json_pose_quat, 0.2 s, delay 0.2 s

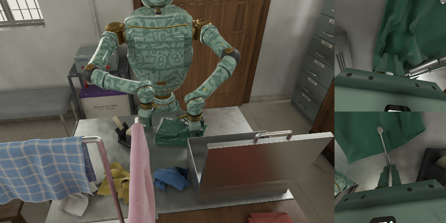R 485 -67 29, 0 0 -100, 93 -37 0, 9. L 570 145 13, 1 0 -100, -100 -3 -1, 16. Base. Camera 1381 25 769, -81 0 -59, 3 100 -3
{"right": {"position": [0.485, -0.067, 0.029], "rotation": [0.001, 0.826, 0.563, 0.001], "gripper": 0.009}, "left": {"position": [0.570, 0.145, 0.013], "rotation": [0.001, -0.717, 0.697, -0.004], "gripper": 0.016}, "base": [0.000, 0.000, 0.000]}

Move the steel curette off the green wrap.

{"right": {"position": [0.483, -0.074, 0.028], "rotation": [0.001, 0.813, 0.582, 0.002], "gripper": 0.000}, "left": {"position": [0.570, 0.146, 0.016], "rotation": [0.005, -0.717, 0.697, -0.001], "gripper": 0.020}}
